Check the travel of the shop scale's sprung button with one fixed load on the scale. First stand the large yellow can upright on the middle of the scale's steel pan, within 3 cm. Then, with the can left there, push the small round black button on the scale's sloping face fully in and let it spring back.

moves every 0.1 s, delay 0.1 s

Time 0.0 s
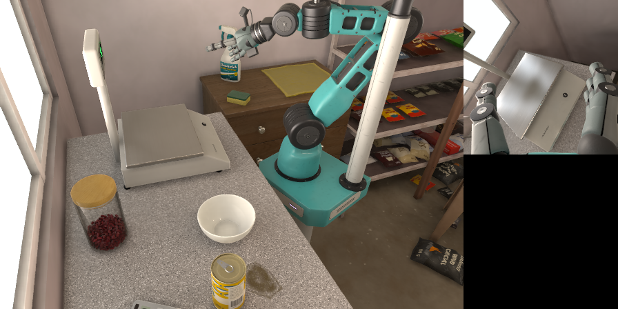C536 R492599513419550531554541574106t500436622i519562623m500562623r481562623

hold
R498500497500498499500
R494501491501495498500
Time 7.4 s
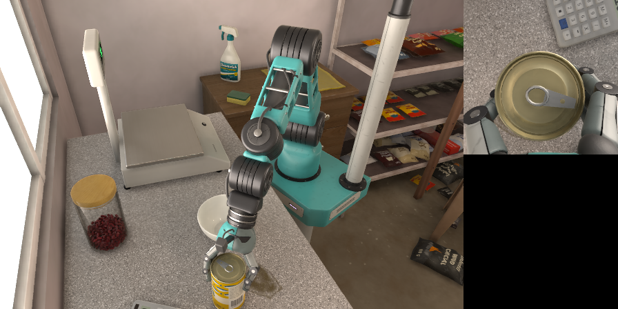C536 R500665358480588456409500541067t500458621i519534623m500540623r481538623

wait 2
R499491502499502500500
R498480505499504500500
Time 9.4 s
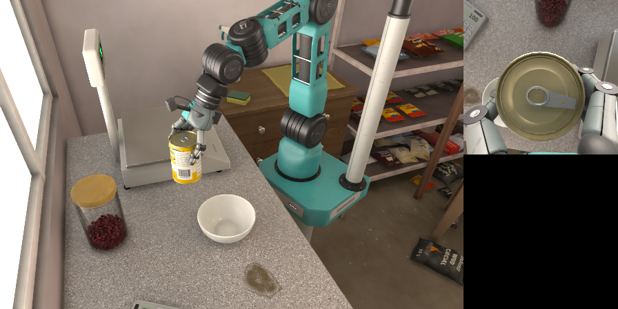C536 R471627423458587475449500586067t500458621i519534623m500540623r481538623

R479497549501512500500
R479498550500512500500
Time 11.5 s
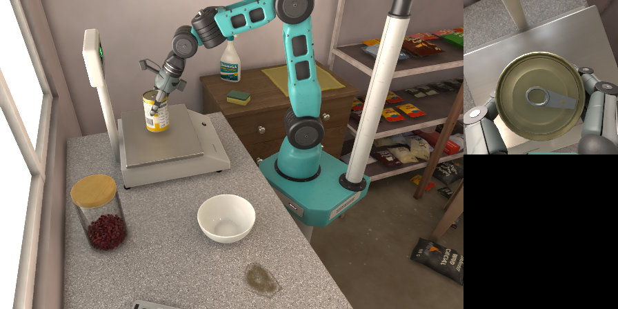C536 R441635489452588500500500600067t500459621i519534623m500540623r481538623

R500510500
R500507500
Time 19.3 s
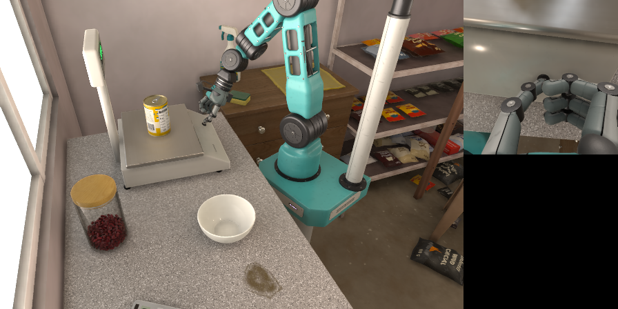C536 R479661516455587477455500589000t500499623i519509591m500509591r481509591

R522463506
R517471505t500502498
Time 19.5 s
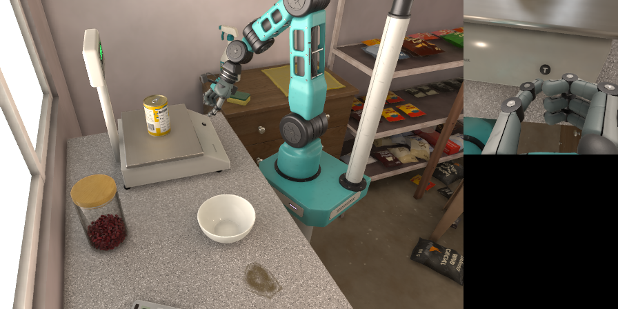C536 R483654518455586477455500589000t500498624i519509591m500509591r481509591

R511483503
R505493501
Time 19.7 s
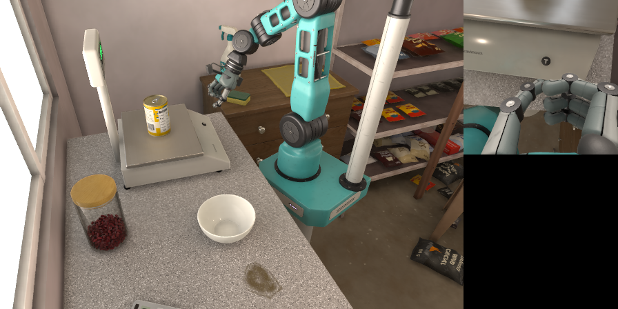C536 R487647519455586477455500589000t500500622i519509591m500509591r481509591

hold
hold
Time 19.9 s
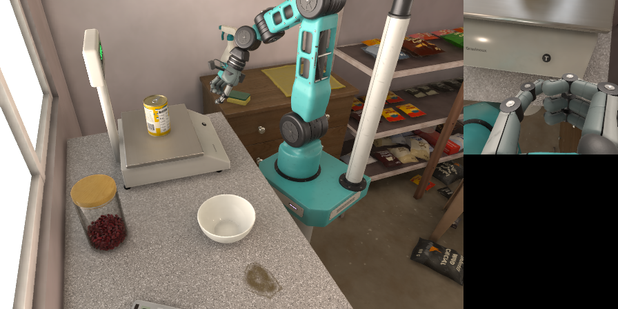C536 R489645519455587477455500589000t500500622i519509591m500509591r481509591

hold
Rt500497501i500501503m500501503r500501503
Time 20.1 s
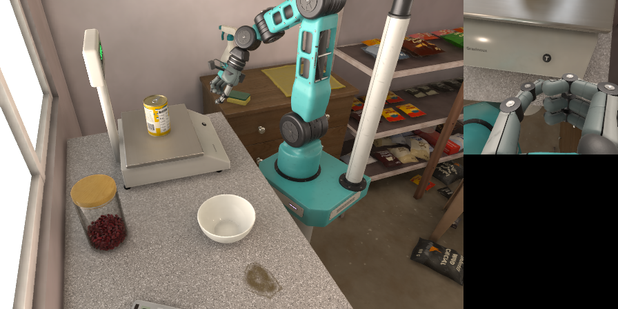C536 R489645519455587477454500589000t500500622i519509591m500509591r481509591

Rt500482506i500508518m500508518r500508518
Rt500458506i500529531m500528531r500528531
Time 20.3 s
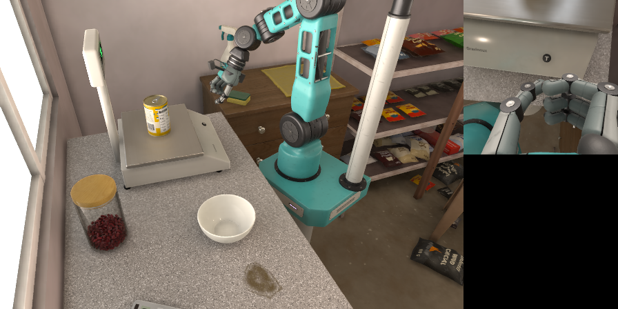C536 R489645519455587477454500589000t500500622i519509592m500510592r481509592

Rt500449502i500543528m500542528r500542528
Rt500450495i500545514m500544514r500545514
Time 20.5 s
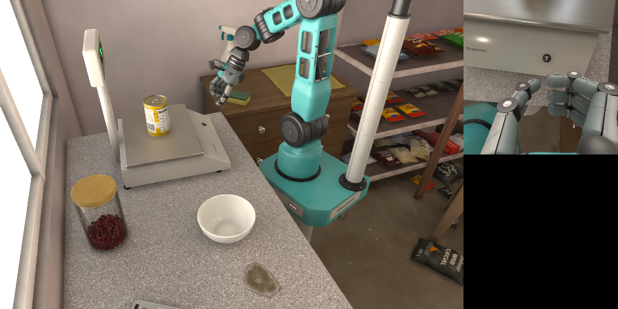C536 R488645519455587477454500589017t500486627i519517610m500518610r481518609

Ri500529502r500529502
Rm500514498
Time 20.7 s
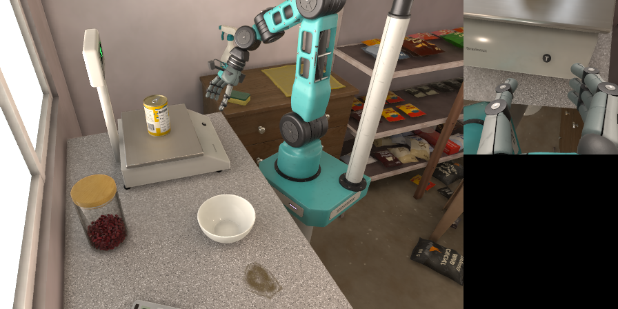C536 R488645519456587477454500589091t500449627i519555625m500554625r481554625

Ri500504499r500505499
hold
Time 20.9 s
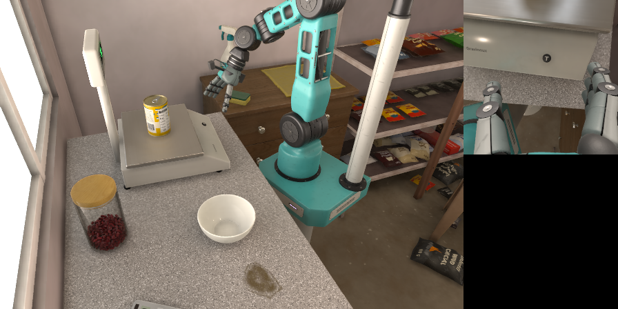C536 R488645519456587477454500589106t500438623i519561624m500561624r481561623

hold
Rt500499499
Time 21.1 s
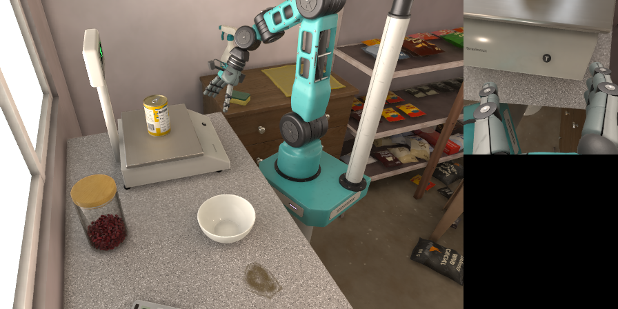C536 R488645519456587477454500589106t500437623i519562623m500562623r481563623

hold
hold
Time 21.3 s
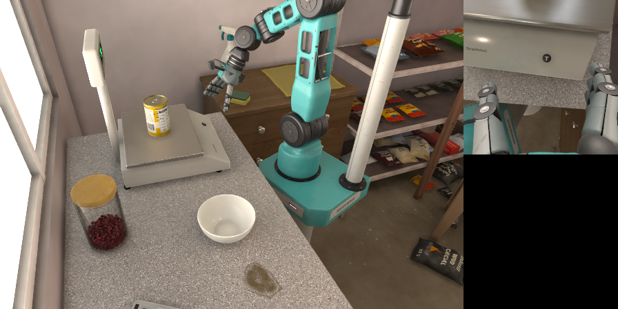C536 R488645519455587477454500589106t500437622i519562623m500563623r481563623

hold
hold
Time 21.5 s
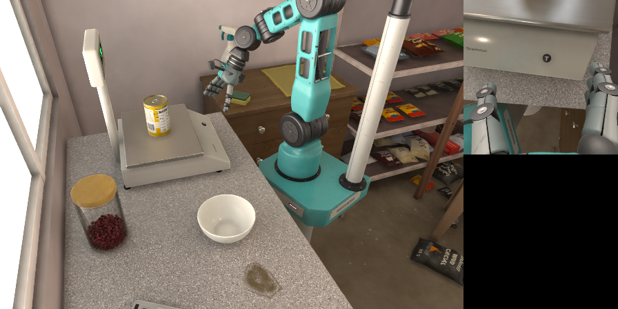C536 R488645519455587477454500589106t500437622i519562623m500563623r481563623

hold
hold
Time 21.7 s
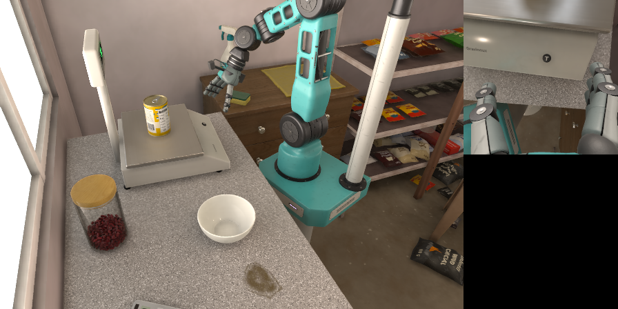C536 R488645519455587477454500589106t500436622i519562623m500563623r481563623

done
